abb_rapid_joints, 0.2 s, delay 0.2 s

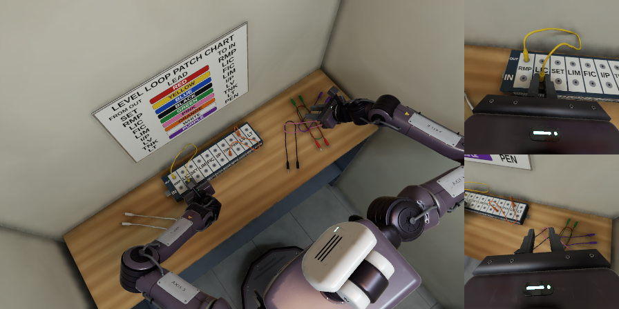R joints 111 102 -121 118 -38 -4 -98, 499 -381 237, 67 25 -70, 34 -94 0, 29. L joints 81 27 -130 92 -8 -55 -48, 598 113 60, 81 0 -59, 0 -100 0, 10. Torso joints 859. Base. Camera 140 148 1319, 34 -17 -93, -57 -82 -5
T_ROB_R: MoveAbsJ [111.2,101.9,-120.7,118.2,-37.8,-3.5,-98.2], vmax, fine, tool0;
T_ROB_R: g_MoveTo 28.6;
T_ROB_L: MoveAbsJ [80.6,27.2,-130.1,92.1,-8.0,-54.9,-48.3], vmax, fine, tool0;
T_ROB_L: g_MoveTo 9.6;
Set_torso [859.0];
Set_base [0.0,0.0,0.0];

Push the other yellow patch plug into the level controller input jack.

T_ROB_R: MoveAbsJ [110.8,100.3,-118.9,115.9,-41.5,-3.8,-100.3], vmax, fine, tool0;
T_ROB_L: MoveAbsJ [80.5,27.1,-129.9,92.0,-8.3,-55.0,-48.3], vmax, fine, tool0;
T_ROB_L: g_MoveTo 20.6;
Set_base [0.1,0.0,0.0];
